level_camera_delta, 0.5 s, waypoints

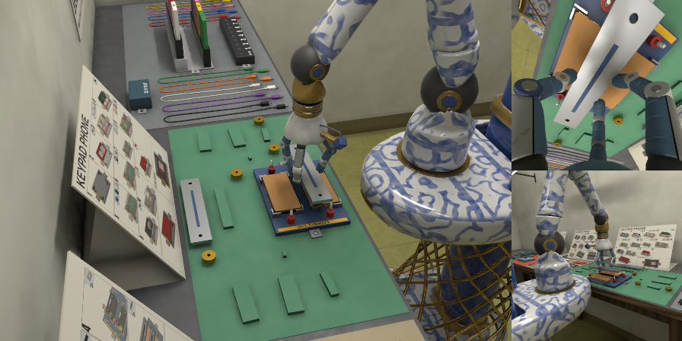R 97 690 884, 0 100 0, -97 0 -23, 48, tips 0 -37 147, 24 18 146, -23 18 146. Base. Camera 768, -1 62 79, 100 1 0

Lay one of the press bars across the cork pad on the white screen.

R524510506500500499486t500511497i496492498m505493498 B500500500
